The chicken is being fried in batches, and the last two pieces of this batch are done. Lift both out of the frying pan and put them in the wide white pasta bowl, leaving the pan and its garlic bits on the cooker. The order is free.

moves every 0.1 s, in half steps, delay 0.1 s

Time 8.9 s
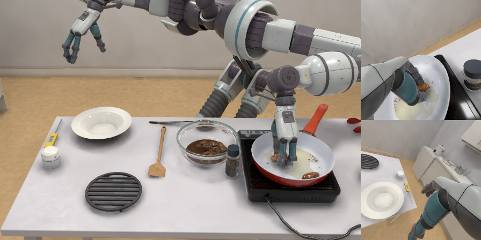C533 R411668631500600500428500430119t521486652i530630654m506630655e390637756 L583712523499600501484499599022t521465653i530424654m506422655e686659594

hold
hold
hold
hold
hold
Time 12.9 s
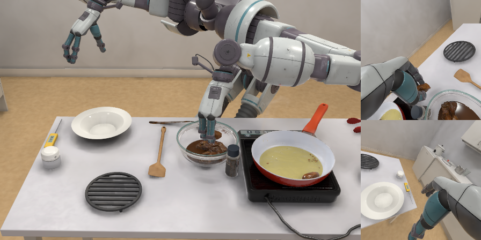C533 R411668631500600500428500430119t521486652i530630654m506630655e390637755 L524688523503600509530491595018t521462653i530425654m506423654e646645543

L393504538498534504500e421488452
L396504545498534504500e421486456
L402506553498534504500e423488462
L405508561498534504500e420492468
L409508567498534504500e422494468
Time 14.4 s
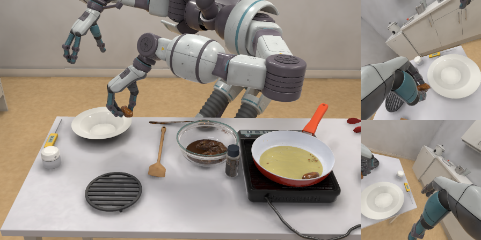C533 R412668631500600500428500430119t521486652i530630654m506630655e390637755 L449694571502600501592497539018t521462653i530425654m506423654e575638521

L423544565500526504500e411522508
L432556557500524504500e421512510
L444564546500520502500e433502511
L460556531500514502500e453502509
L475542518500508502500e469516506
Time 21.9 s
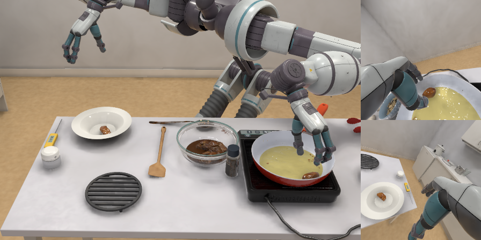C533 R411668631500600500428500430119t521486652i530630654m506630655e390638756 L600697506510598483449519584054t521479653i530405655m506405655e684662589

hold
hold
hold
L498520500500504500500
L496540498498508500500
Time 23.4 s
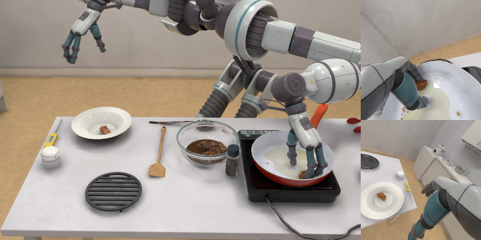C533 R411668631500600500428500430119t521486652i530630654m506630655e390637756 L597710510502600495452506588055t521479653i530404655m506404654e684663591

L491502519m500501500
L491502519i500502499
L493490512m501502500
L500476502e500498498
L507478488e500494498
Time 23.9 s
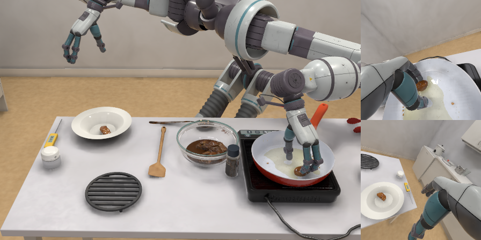C533 R411668631500600500428500430119t521486652i530630654m506630655e390637756 L595709513500600499452501588054t521479653i530406654m506405654e684664591

L512492477502500500500i500499500m500499500
L512514479
L507530486
L504536494i500500501
L500530498
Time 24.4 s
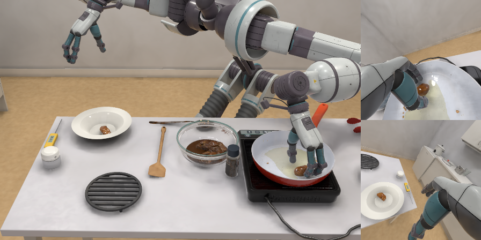C533 R411668631500600500428500430119t521486652i530630654m506630655e390637756 L597711510500600500452500588054t521479653i530405654m506405654e684663591

L500520500
Lt501499500i500502500m499501500
Lt501496500i500506500m499505500
Lt501492500i500509500m500508500
Lt501489500i500512500m500510500
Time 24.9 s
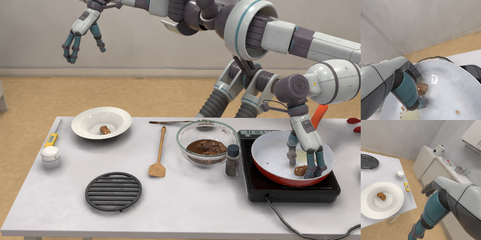C533 R411668631500600500428500430119t521486652i530630654m506630655e390637756 L597712509500600499452501588053t521479653i530405655m506406654e684664591

Lt501488500i500513499m500511500
Lt501489500i500513499m500511500
Lt501489500i500506500m500505500
Lt500489500i500504500m500505500
Lt501497499i501500500m500501500
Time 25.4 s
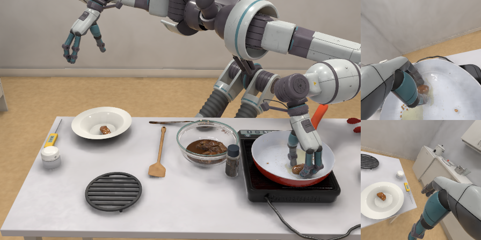C533 R411668631500600500428500430119t521486652i530630654m506630655e390637756 L596712510499600501453499588030t521472654i530421655m506421654e684664591

L504516496498500498500t501493498i500504499m500504499
Lt501489498i500507499m500505499
Lt501486498i500507499
hold
Lm500503499
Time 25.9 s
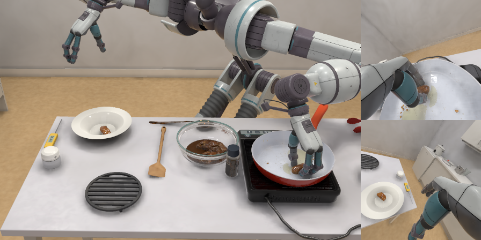C533 R411668631500600500428500430119t521486652i530630654m506630655e390637756 L597712510499600501453499588023t521469653i530425654m506425654e684664591

Lt501489498i499504499
Lt501489498
Li500504499m501503499
Li500504499
L502514498
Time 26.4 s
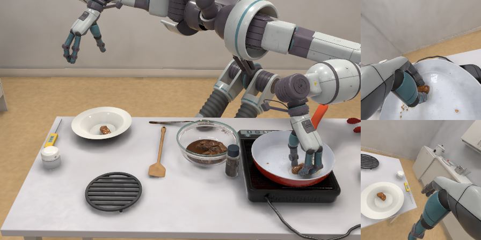C533 R411668631500600500428500430119t521486652i530630654m506630655e390637756 L597712510499600501453499588020t522467653i530426654m506426654e684664591

Lm500503499
hold
Lt501490498
Li500504499
hold
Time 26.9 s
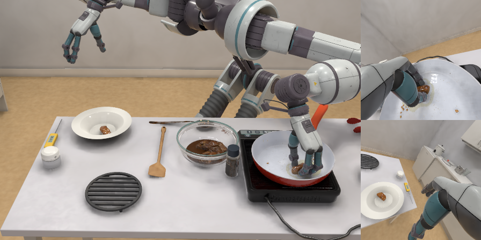C533 R411668631500600500428500430119t521486652i530630654m506630655e390637756 L597712510499600500453499588019t522466653i530427654m506427654e684664591

hold
hold
hold
L502506498
L502496498
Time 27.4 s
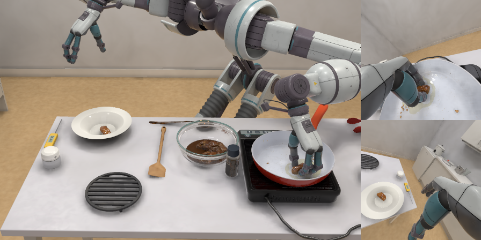C533 R411668631500600500428500430119t521486652i530630654m506630655e390637756 L597712510499600500453499588019t522466653i530427654m506427654e684664591

L500478498e502494498
L500458500t500491498m500503499e500494496
L500436502e497500492
L500426502e497500490
L500434500i500505499m500504499
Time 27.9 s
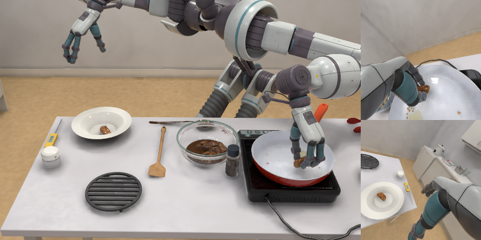C533 R411668631500600500428500430119t521486652i530630654m506630655e390638756 L597705510500600500453500588017t522464653i530427654m506426654e684664591

L500456500
L498476498
Lt500491498
Li499505498
hold
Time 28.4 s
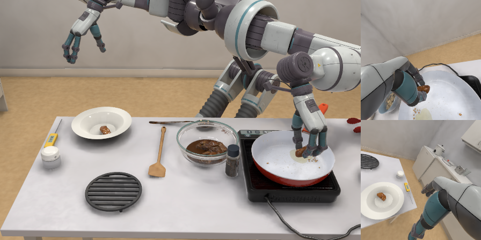C533 R411668631500600500428500430119t521486652i530630654m506630655e390638756 L597694509500600500453500588016t522464653i530427655m506427655e683664588

hold
hold
L502500500m500504499
hold
hold
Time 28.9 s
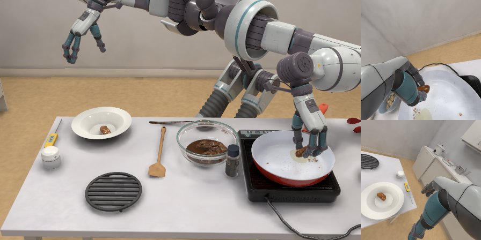C533 R411668631500600500428500430119t521486652i530630654m506630655e390638756 L597694509500600500453500588016t522463653i529427654m505427655e683664588

hold
L480490505500504500500t500492499
L457482507500508500500
L429474511498514500500
L409472513498518500500t500493498i500504499
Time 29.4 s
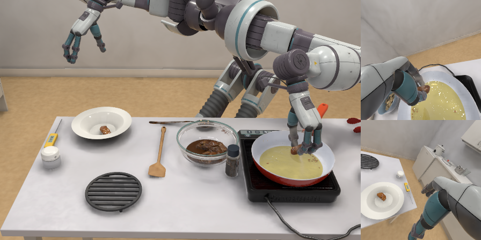C533 R412668631500600500428500430119t521486652i530630654m506630655e390638756 L593692510500600500455500589016t522464653i529427654m505427655e682663585

L395478516498522500500t500495499e457468425
L389486516500524502500t500496499i500503500
L389494516500524502500t500496499i500502499m501503499
L389496516498526502500t500496499i500502499
L386498518498528502500t500496499
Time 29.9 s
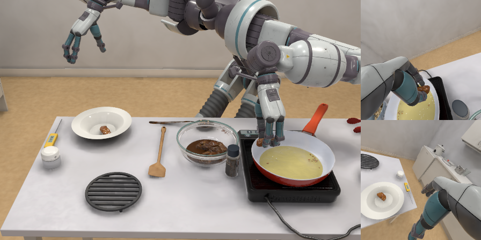C533 R412668631500600500428500430119t521486652i530630654m506630655e390637756 L564688514499600498474502597018t522465653i530427654m506427655e670656567

L386498518498530502500i500502500
L388498520498530502500
L388498522498532502500t500494499i500503499
L390500526498534504500t500495499
L390500530498534504500i500503499e434476447
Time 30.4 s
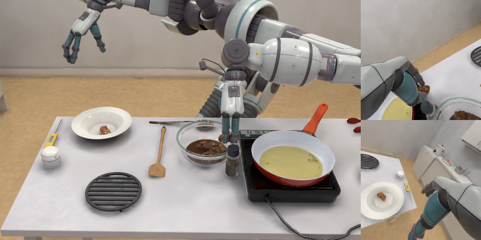C533 R411668631500600500428500430119t521486652i530630654m506630655e390637756 L535687519498600496501504600019t522466654i530426655m506427655e653647549

L393500534498534504500e432480449
L393502538500536504500e429484455
L396502545498536504500
L398504549498536504500
L400504555498536504500
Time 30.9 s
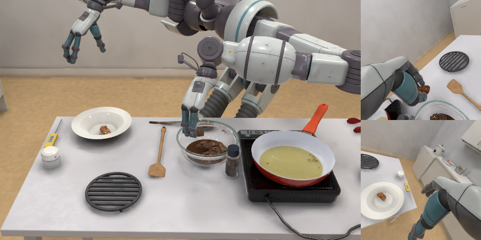C533 R411668631500600500428500430119t521486652i530630654m506630655e390638755 L508688529496600495532506595019t522466654i530426655m506427655e634641536

L404506557498536502500e422482466
L407506561498536502500e422490468
L409506565498536504500
L409506569498536504500
L412508572498536504500e417490478
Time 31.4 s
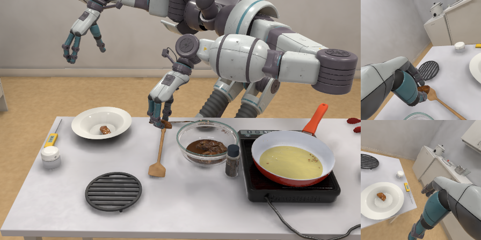C533 R411668631500600500428500430119t521486652i530630654m506630655e390637755 L483689545493600494560509580019t522466654i530426655m506427655e613636527

L412508572500534504500e413496482
L414508572500534504500e411496485
L414508572498534502500e407492487
L414506572498532502500e402494491
L412508574500530504500e402496495
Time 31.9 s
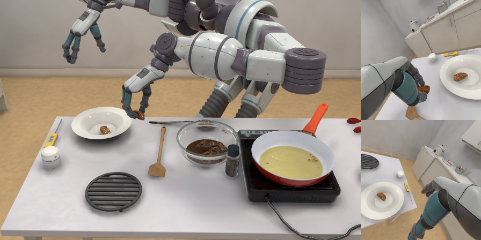C533 R411668631500600500428500430119t521486652i530630654m506630655e390637755 L460691564491599495581510558019t522466654i530426655m506427655e589633522

L412508574500530504500e404498499
R500500500 L412510572498530504500e402502503
L415516570498530504500e403508507
L417530568500528502500e405518509
L421544564500526502500
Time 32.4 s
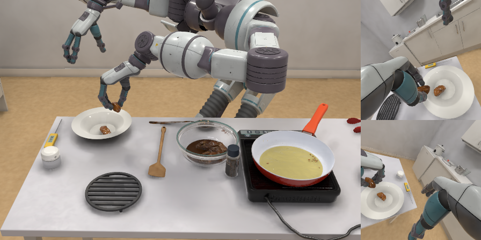C533 R411668631500600500428500430119t521486652i530630654m506630655e390638755 L438695583488599496593512535019t522466654i530426655m506427655e563633523

L432558557500524504500
L442564546500522504500
L460556531500516504500e455540509
L475542518500510502500e471536506
L489524507
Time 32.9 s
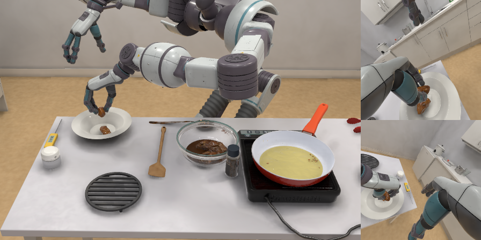C533 R411668631500600500428500430119t521486652i530630654m506630655e390638755 L423709595487599497598513518019t522466654i530426655m506427655e543640526

hold
hold
hold
L500500500
hold
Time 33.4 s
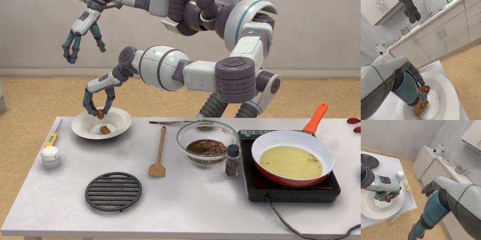C533 R411668631500600500428500430119t521486652i530630654m506630655e390638756 L422711596487599498598514517019t522466654i530426655m506427655e542642526

L500508500
L500524498
L500542498
L498552498
L498548500500498502500
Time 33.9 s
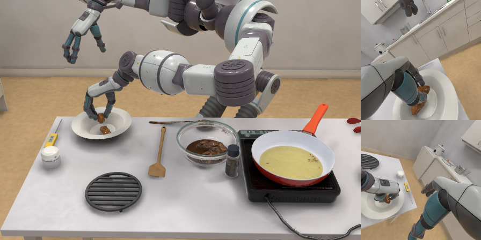C533 R412668631500600500428500430119t521486652i530630654m506630655e390638756 L422717596487599498598514517019t522466654i530426655m506427655e542645526

L500536500e500532500
L502526500
L500520500
L500518500t500496500i500501500m500501500
L500508500t500501500i500494501m500495500
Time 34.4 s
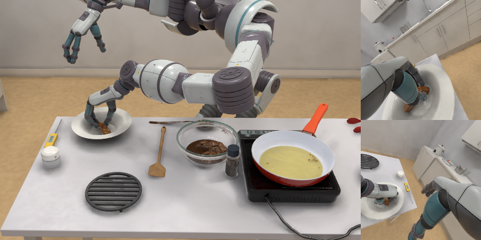C533 R412668631500600500428500430119t521486652i530630654m506630655e390637756 L422725596486599497597514517018t522465653i530428654m506427655e541651526

Lt500505499i500487500m500488499
Lt500506500i500487500m500487499
Lt499505500i500490500m500489499
Li500496500m500495500
Lt500503500m500499500
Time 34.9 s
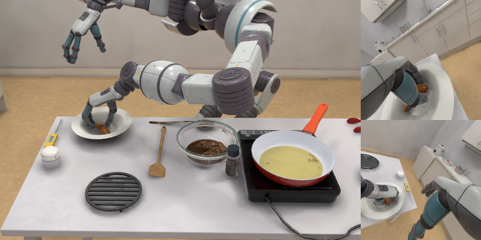C533 R412668631500600500428500430119t521486652i530630654m506630655e390637756 L422725596486599497597514518038t522470653i530413655m506412654e541652526

Lt500503500
hold
hold
Lt500502500
hold
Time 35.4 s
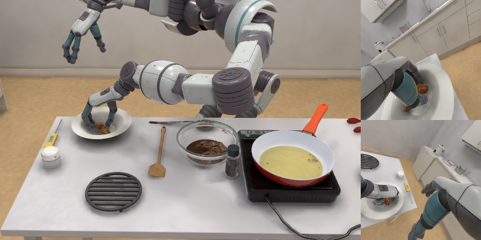C533 R412668631500600500428500430119t521486652i530630654m506630655e390637756 L422725596486599497597514518039t521472653i530412655m506412654e541652526

hold
L500486500
L500466500t500504500i500497500m500498500
L500440500t500506500i500494500m500494500
L500424500t500508500i500491500m500491500e504452500
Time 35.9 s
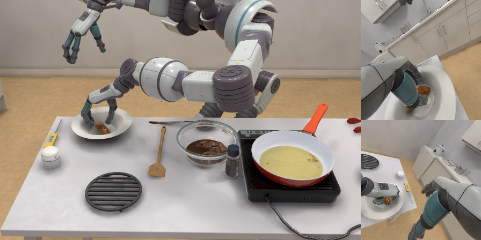C533 R411668631500600500428500430119t521486652i530630654m506630655e390637756 L422722595486599497597515518042t521474653i530412655m506412654e541650526

L500404500t500509500i500490500m500490500e510442499
L500392500t500510500i500489500m500489500e512434501
L500388500t500511500i500489500m500489500e510430505
L500396500t500511500i500489500m500489500e508436507
L500422500t500511500i500489500m500489500e508448507
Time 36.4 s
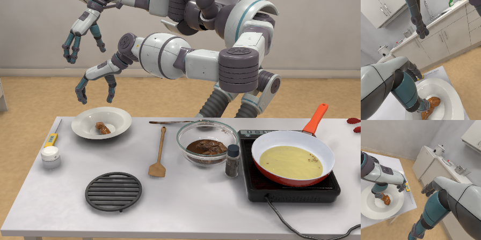C533 R411668631500600500428500430119t521486652i530630654m506630655e390637756 L422698596485599498597515517071t521488653i530396655m506396655e543634526

L498444498t500511500i500489500m500489500e506466504
L500472498t500511500i500489500m500489500
Lt500511500m500489500
L500500500t501511499i500491499m500490500
Lt501508499i500492499m500492500
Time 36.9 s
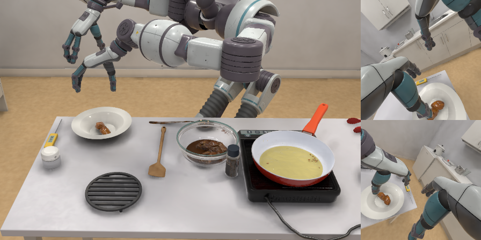C533 R412668631500600500428500430119t521486652i530630654m506630655e390637756 L422685595486599498597515518110t521508653i530378655m506376655e545627527

Li500495499
Li500498500
hold
hold
hold
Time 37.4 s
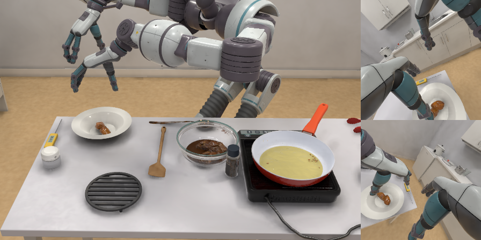C533 R412668631500600500428500430119t521486652i530630654m506630655e390637756 L422685596486599498597515518119t522514652i530372654m506370655e545627527

hold
hold
hold
hold
hold
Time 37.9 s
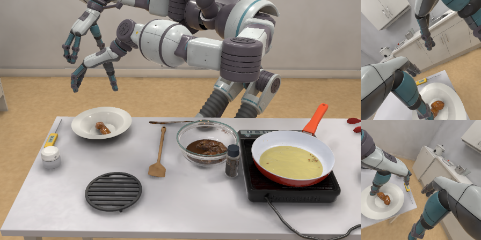C533 R412668631500600500428500430119t521486652i530630654m506630655e390637756 L422685596486599498597515518119t522514652i530373654m506370655e545627527

hold
hold
hold
hold
hold
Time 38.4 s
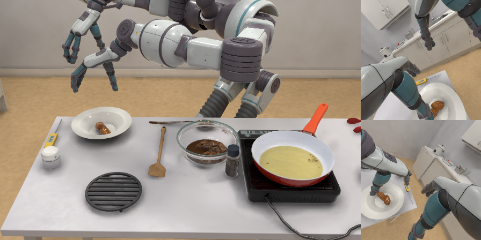C533 R412668631500600500428500430119t521486652i530630654m506630655e390637756 L422685596486599498597515518119t522514652i530373654m506370655e545627527

hold
hold
hold
hold
hold
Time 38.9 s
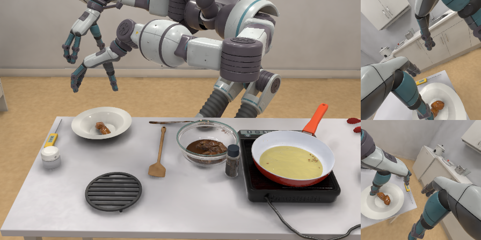C533 R411668631500600500428500430119t521486652i530630654m506630655e390637756 L422685596486599498597515518119t522514652i530373654m506370655e545627527

done
